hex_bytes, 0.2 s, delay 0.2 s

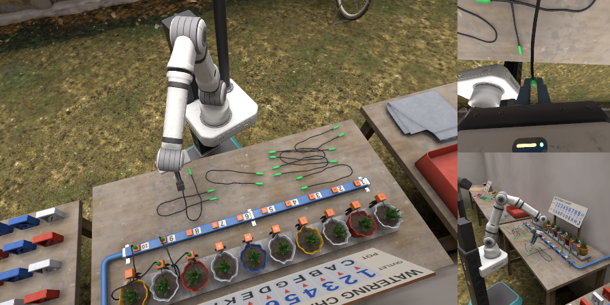R -243 816 456, -19 88 43, -91 1 -42, 12. Base. Camera 969, -4 85 52, 100 5 0

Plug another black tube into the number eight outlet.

7B87A054580DA30843FFF800800800
